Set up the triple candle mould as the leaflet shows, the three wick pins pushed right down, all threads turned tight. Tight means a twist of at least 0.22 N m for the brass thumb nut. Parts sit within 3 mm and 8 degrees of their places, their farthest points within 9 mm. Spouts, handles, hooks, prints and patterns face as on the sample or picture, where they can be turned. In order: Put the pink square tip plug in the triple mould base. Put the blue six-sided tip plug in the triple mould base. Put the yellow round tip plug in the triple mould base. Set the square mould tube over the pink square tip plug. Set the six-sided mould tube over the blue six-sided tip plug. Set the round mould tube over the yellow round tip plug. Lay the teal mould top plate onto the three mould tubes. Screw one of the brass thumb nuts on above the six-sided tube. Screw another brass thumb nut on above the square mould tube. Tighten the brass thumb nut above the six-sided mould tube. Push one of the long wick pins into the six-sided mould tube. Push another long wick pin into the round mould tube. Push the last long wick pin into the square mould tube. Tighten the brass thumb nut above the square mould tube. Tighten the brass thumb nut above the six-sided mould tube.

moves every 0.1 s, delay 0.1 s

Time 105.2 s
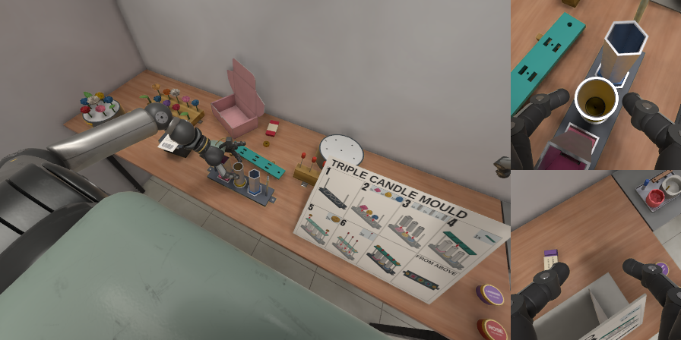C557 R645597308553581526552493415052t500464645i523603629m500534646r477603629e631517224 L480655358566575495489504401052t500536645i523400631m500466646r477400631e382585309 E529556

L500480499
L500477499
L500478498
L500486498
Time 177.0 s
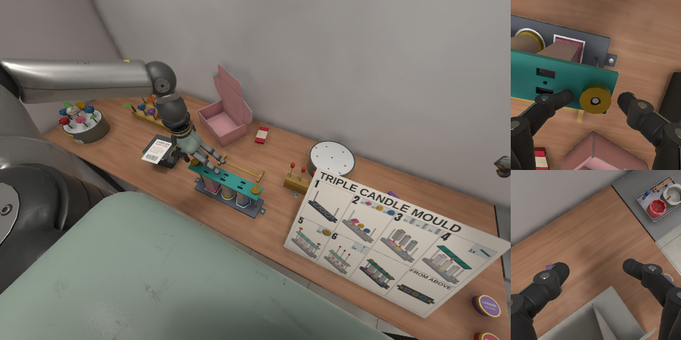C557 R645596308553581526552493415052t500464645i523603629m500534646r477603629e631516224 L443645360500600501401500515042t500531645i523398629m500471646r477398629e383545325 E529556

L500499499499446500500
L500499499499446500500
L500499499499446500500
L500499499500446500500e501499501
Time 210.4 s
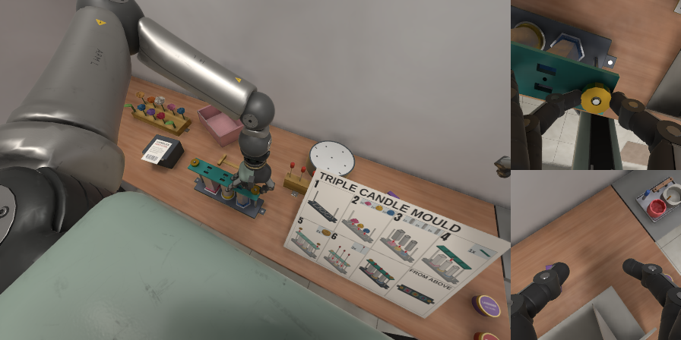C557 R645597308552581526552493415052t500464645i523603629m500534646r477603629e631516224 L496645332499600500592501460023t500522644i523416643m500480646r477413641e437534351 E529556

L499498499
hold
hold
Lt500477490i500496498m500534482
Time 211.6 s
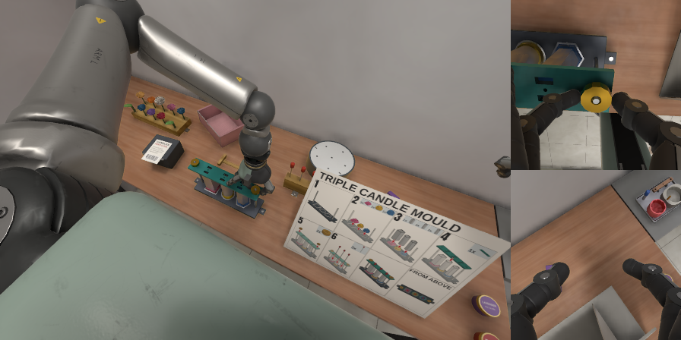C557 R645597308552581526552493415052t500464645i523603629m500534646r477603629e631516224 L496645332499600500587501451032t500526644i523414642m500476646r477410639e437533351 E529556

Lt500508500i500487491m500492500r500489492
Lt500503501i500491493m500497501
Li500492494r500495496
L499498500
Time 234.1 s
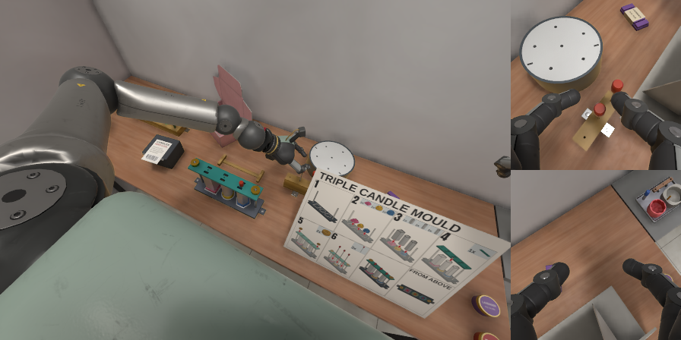C557 R645597308552581526552493415052t500464645i523603629m500534646r477603629e631516224 L538638353575565511510505401030t500525645i523398629m500477647r477398629e411564343 E529556

L500517497
L500517498
L499515498
L499510499
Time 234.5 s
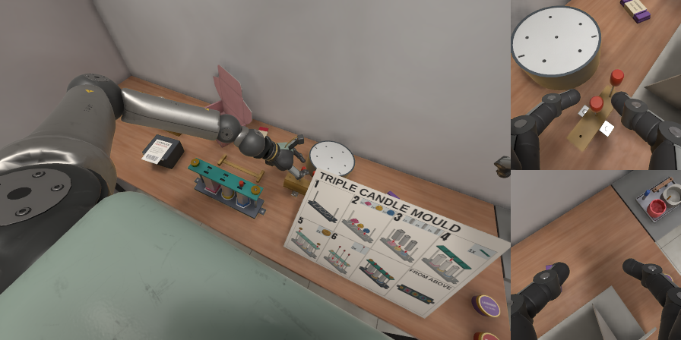C557 R645597308552581526552493415052t500464645i523603629m500534646r477603629e631516224 L538645352575565511510505401030t500525645i523398629m500477647r477398629e413568343 E529556

hold
hold
hold
hold
Lt500499500m500502500
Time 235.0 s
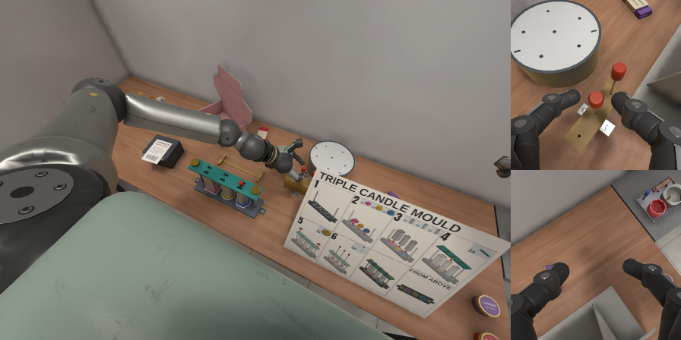C557 R645597308552581526552493415052t500464645i523603629m500534646r477603629e631516224 L538647352575565511510505401029t500524645i523398629m500478647r477398629e413569343 E529556

Lt500495500m500505500
Lm500505500
Lm500505500
Lt500496500m500505500
Lt500496500m500505500
Lt500496500m500505500
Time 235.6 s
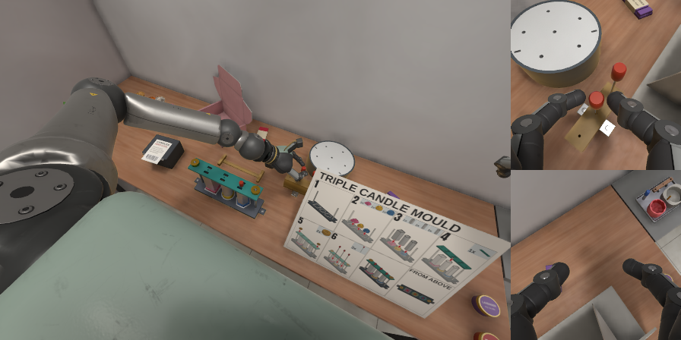C557 R645597308552581526552493415052t500464645i523603629m500534646r477603629e631516224 L538647352575565511510505401018t500519645i523398629m500484647r477398629e413568343 E529556

Lt500496500m500506500
Lt500496500m500506500
Lt500498499m500505498r500500501
Lt500493497i500504504m500512494r500503503
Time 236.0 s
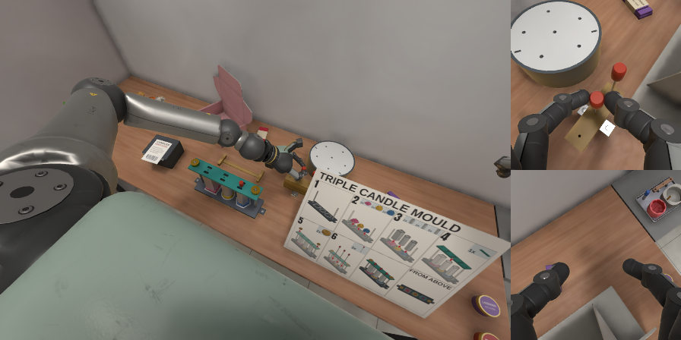C557 R645597308552581526552493415052t500464645i523603629m500534646r477603629e631516224 L538647352576565511510505401012t500517645i523398629m500487648r477398629e413568343 E529556

Lt500489495i500506505m500518490r500506505
Lt500488495i500506505m500518491r500506505
Lt500487495i500506505m500518492r500506505
Li500506505r500506505
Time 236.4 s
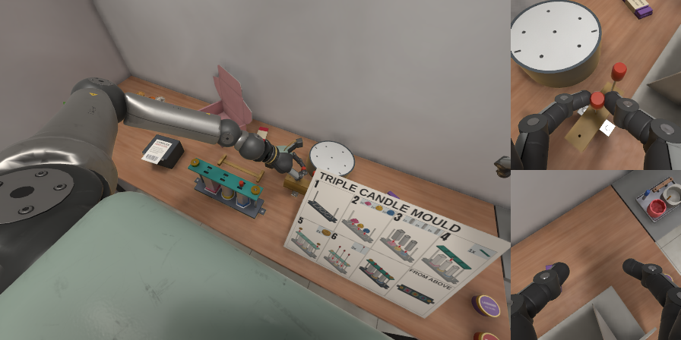C557 R645597308552581526552493415052t500464645i523603629m500534646r477603629e631516224 L538647352575565511510505401009t500516644i523403634m500489646r477403633e413568343 E529556

Li500507505r500507505
Lr500507505
L499498499m500519491r500506504
L499490499i500504502r500506504
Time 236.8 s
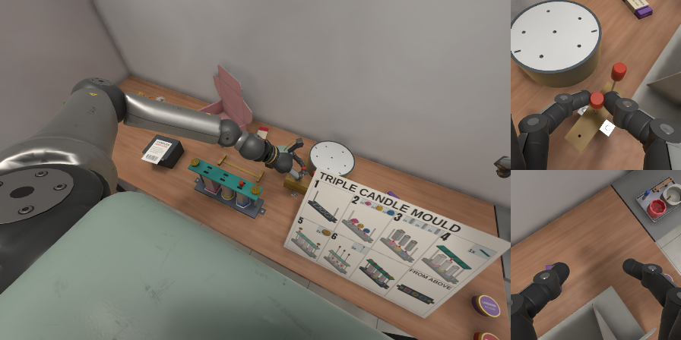C557 R645597308552581526552493415052t500464645i523603629m500534646r477603629e631516224 L538647352575565511510505401009t500516644i523410639m500488646r477410639e413568343 E529556

L500479499i500505503e498490502
L500465499e496482503
L499455498i500505503e494479502
L497449498e491475501
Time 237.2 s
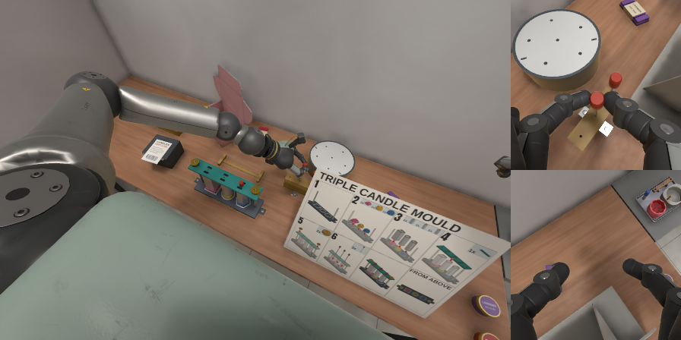C557 R645597308552581526552493415052t500464645i523603629m500534646r477603629e631516224 L538636352576564512511505401009t500516644i523415642m500488646r477415642e410562343 E529556

L493449498e489475499
L481454497500501500500
L469462496e467489483
L457477495500501500500e459497474
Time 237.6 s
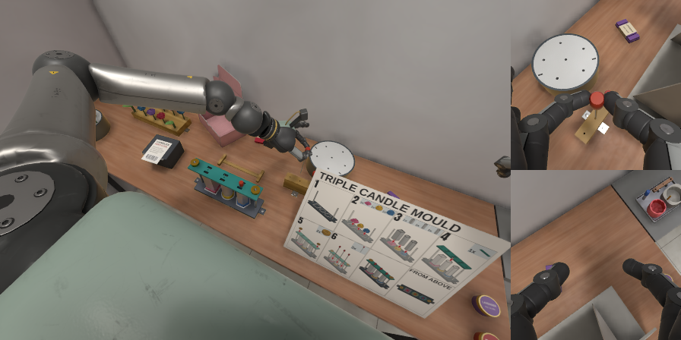C557 R645597308552581526552493415052t500464645i523603629m500534646r477603629e630516224 L532616352576564511510506401009t500516644i523418644m500488646r477415642e400553339 E529556

L449489494500502500500e455496467
L446496494e454491462
L447499493500502500500
L448500494500502500500
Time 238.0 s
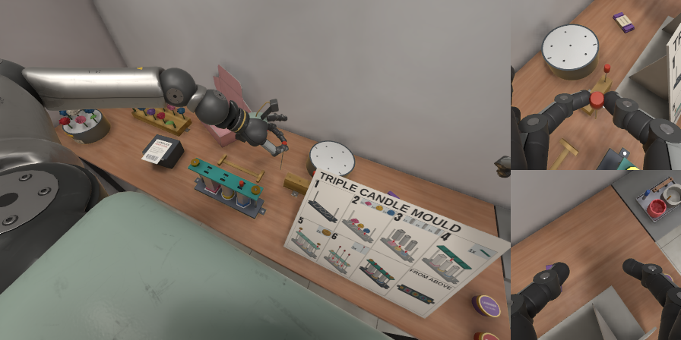C557 R645596308553581526552493415052t500464645i523603629m500534646r477603629e631516224 L511611350576564510508506401009t500516644i523418644m500488646r477415642e381550322 E529556

L448500494500502500500
L447500493500502500500
L447499493500502500500
L449499494500502500500
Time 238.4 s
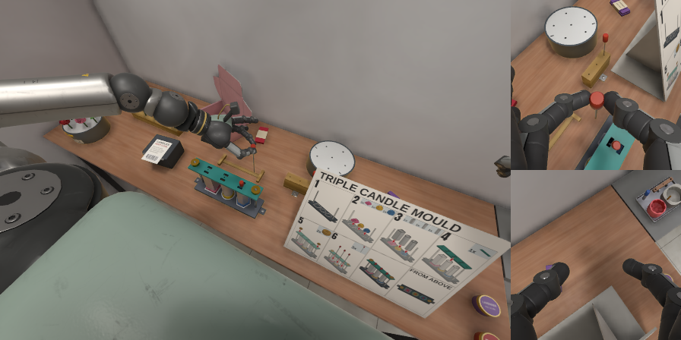C557 R645596309552581526552493415052t500464645i523603629m500534646r477603629e631516224 L489611347576564508506506400009t500516644i523418644m500488646r477415643e368544302 E529556

L454499495
L465500496499501500500e492495473
L477500496
L488499498500501500500
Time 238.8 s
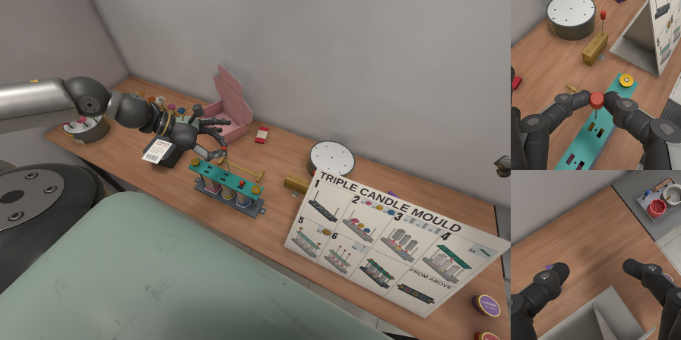C557 R645596309553581526552493415052t500464645i523603629m500534646r477603629e631516225 L471611346577564506504505400009t500516644i523418644m500488646r477415643e363541288 E529556

hold
hold
hold
hold
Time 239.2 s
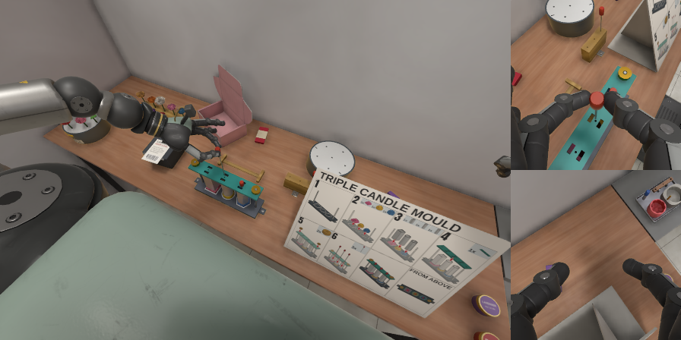C557 R645596309553581526552493415052t500464645i523603629m500534646r477603629e631516225 L469611346577564506503505400009t500516644i523418644m500488646r477415643e363541287 E529556

hold
hold
L501499498
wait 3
L498502499
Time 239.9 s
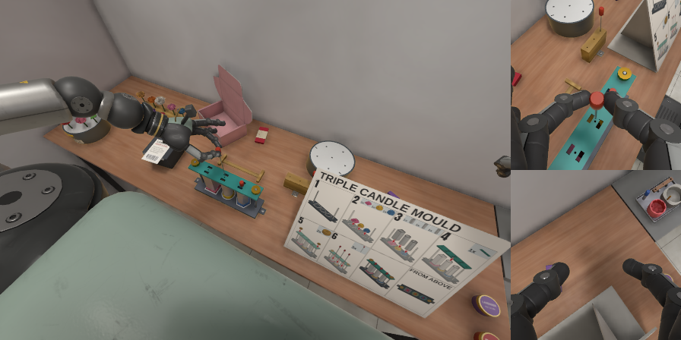C557 R645596309553581526552493415052t500464645i523603629m500534646r477603629e631516225 L469611345577564506503505400009t500516644i523418644m500488646r477415643e363541287 E529556

L497505499
L498504499
hold
hold
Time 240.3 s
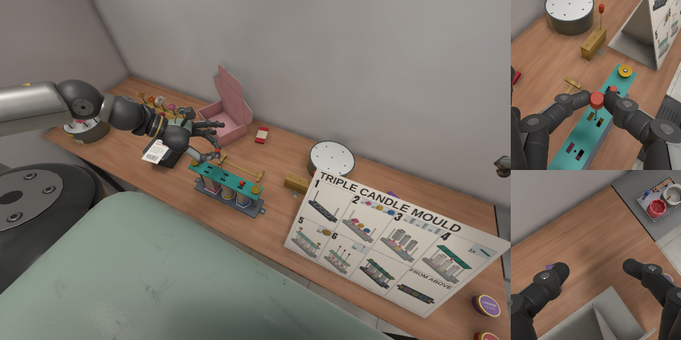C557 R645596309553581526552493415052t500464645i523603629m500534646r477603629e631516225 L469613345577564506503505400009t500516644i523418644m500488646r477415643e363541287 E529556

L500502499
L500506499
L500508500
L500507499
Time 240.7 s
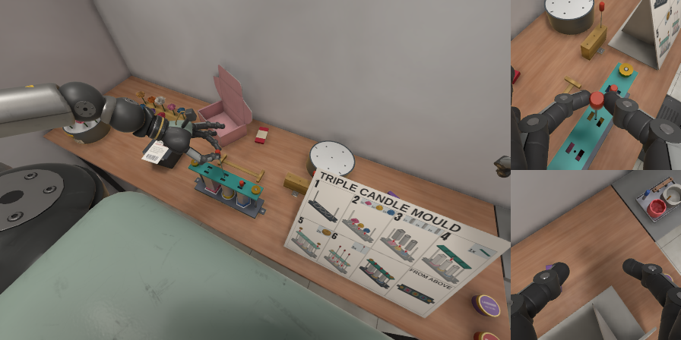C557 R645596309553581526552493415052t500464645i523603629m500534646r477603629e631516225 L469615346577564506503505400009t500516644i523418644m500488646r477415643e363541289 E529556

hold
hold
hold
L500499499
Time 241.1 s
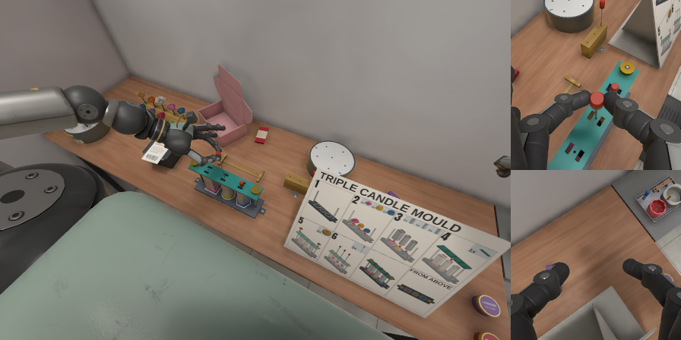C557 R645596309553581526552493415052t500464645i523603629m500534646r477603629e631516225 L469616346577564506503505400009t500516644i523418644m500488646r477415643e363541289 E529556

Lt500487494r500499499
L500504499t500478489i500499499m500532481r500498499
L500511499t500470483m500542470r500499499
L500519499i500500499
L500525500i500502501r500500499
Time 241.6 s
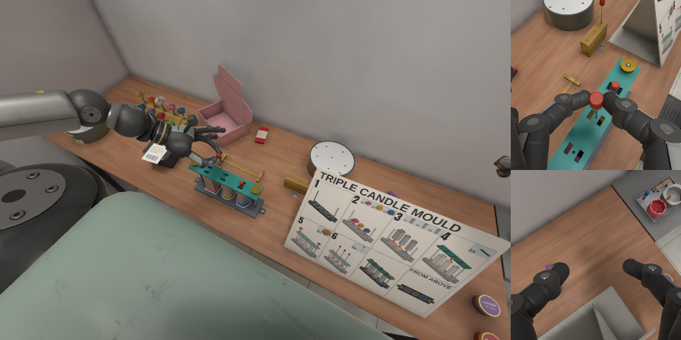C557 R645596309553581526552493415052t500464645i523603629m500534646r477603629e631516225 L469621346577564506503505400008t500514644i523418643m500488646r477415642e364541291 E529556

L501527500i500504502r500502501
L501527499t500472484i500504502r500504502
L500523499r500506503
L500518499
